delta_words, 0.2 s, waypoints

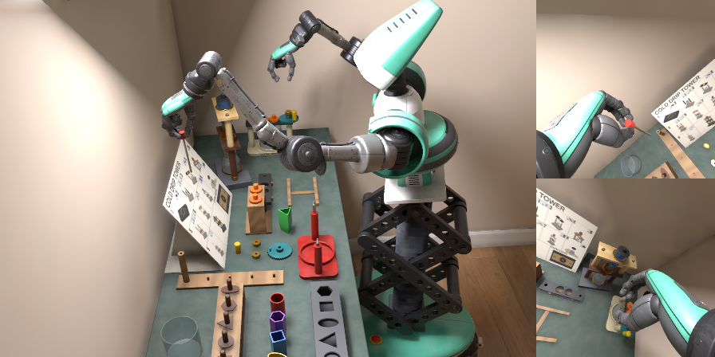R -8 821 1923, 1 100 0, -98 1 22, 29, tips 15 25 124, 24 69 125, 6 69 125, -10 41 66, -22 39 59. L -282 711 1344, 0 100 -1, 99 0 -16, 7, tips 15 -36 124, 24 -59 126, 6 -56 124, -10 -43 56, -22 -42 51. Base. Camera 1226, -4 54 84, 100 8 0

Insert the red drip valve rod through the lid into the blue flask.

R right 0 open 1t500501500r500500499l500500500 L right 0 tipaway 0 close 7t503489497i498511496m501500500r500501500l500500500 B496488439
